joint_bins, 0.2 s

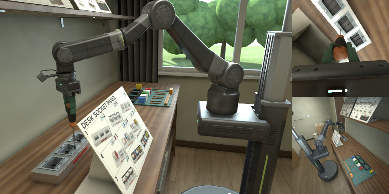R joints -34 61 41 0 78 158, 669 338 223, 0 0 -100, 84 -55 0, 31. Torso joints 520. Base. Camera 216 1050 541, 20 -93 -32, -98 -21 0

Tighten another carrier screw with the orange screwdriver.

128 126 128 128 130 122 50 128 128 128 128
